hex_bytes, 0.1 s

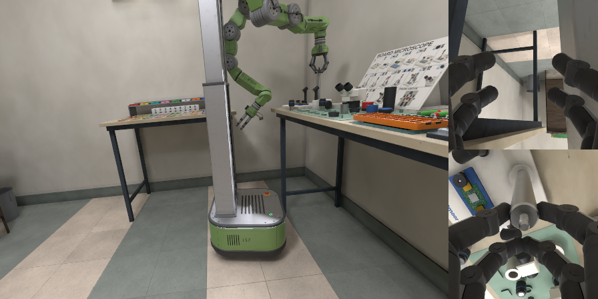R 589 -88 1351, 1 100 1, 95 -1 -30, 18, tips 18 -16 146, 18 18 145, -18 4 146, -18 -6 145. L 94 213 1411, -66 74 15, -21 0 -98, 50, tips 18 33 147, 18 -33 147, -18 -33 147, -18 33 147. Base. Camera 943, -2 26 97, 100 8 0

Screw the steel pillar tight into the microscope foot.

7FE7F87F5800800800F978008008008008008008008008008008008008008008008008008009A1800800800800800800800800800800800800800800800
